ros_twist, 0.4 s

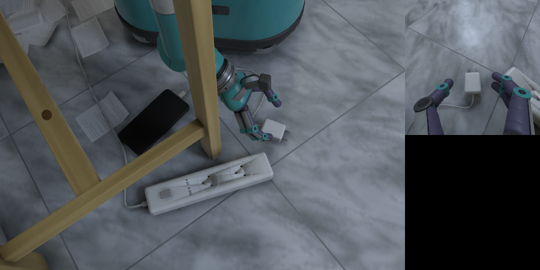R 399 173 62, 15 71 -69, 98 -21 1, 64, tips 0 -40 123, 10 38 123, -10 38 123. Camera 722 144 688, -39 -14 -91, -18 98 -7

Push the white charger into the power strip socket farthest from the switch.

twist: {linear: {x: -0.001, y: 0.003, z: -0.037}, angular: {x: -0.01, y: 0.01, z: 0.00}}
gripper: {position: 0.054}
thumb: {thumb_x: 0.000, thumb_y: 0.010, thumb_z: 0.000}
index: {index_x: 0.000, index_y: -0.011, index_z: 0.000}
middle: {middle_x: 0.000, middle_y: -0.013, middle_z: 0.000}
